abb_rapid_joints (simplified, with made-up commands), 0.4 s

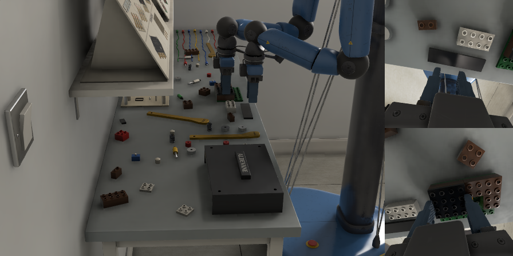R joints -25 0 103 0 -103 24, 403 -66 824, 1 0 -100, 1 -100 0, 56. L joints -30 -11 118 0 -107 30, 325 75 842, 1 0 -100, 0 -100 0, 31. Torso joints 707. Base. Camera 576 1743 1505, -3 -91 -42, -100 3 -1
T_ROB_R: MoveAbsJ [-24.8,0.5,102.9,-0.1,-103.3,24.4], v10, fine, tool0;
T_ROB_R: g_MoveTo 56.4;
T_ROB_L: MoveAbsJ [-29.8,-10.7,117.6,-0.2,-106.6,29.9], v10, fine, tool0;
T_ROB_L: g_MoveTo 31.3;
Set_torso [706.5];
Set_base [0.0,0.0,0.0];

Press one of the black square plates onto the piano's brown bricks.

T_ROB_R: MoveAbsJ [-24.8,0.3,103.4,0.1,-103.8,24.4], v10, fine, tool0;
T_ROB_R: g_MoveTo 71.4;
T_ROB_L: MoveAbsJ [-14.9,-12.6,124.0,-2.9,-106.6,14.2], v300, fine, tool0;
Set_base [0.5,0.2,0.0];
